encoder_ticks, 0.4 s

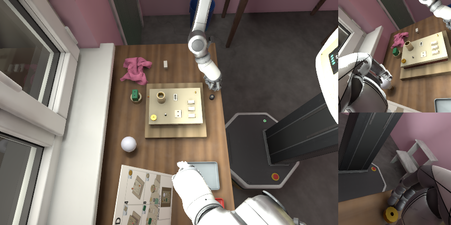R joints 74 54 -129 98 -33 32 53, 399 -203 17, 0 0 -100, -65 76 0, 32, tips 15 27 134, 26 75 135, 7 75 135, -11 43 71. L joints 118 82 -136 130 104 -15 -10, 532 268 288, 0 0 -100, -50 86 0, 74, tips 9 10 133, 16 -112 134, 6 -47 80, -11 -43 71. Torso joints 800. Base. Camera 578 290 871, 2 -37 -93, -100 0 -3
2892,2666,582,3167,1671,2416,2647,32,15,27,134,26,75,135,7,75,135,-11,43,71,3385,2976,506,3524,3228,1872,1933,74,9,10,133,16,-112,134,6,-47,80,-11,-43,71,800,0,0,2048

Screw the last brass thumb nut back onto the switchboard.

2891,2666,583,3166,1671,2416,2646,21,16,34,134,26,68,135,7,67,135,-11,43,71,3384,2976,507,3524,3230,1872,1933,74,9,10,133,16,-112,134,6,-47,80,-11,-44,71,800,0,0,2048
